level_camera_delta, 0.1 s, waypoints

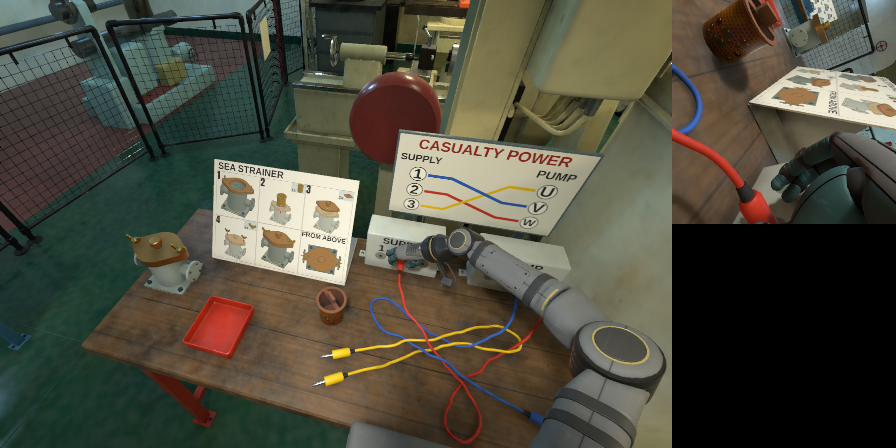R 179 679 543, -1 93 36, -96 -11 25, 29, tips 14 17 104, 18 59 105, 3 58 105. Base. Camera 754, 0 70 72, 100 0 0

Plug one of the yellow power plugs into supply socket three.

R495465471499514507527t499487500i500515500m500515500 B500500500
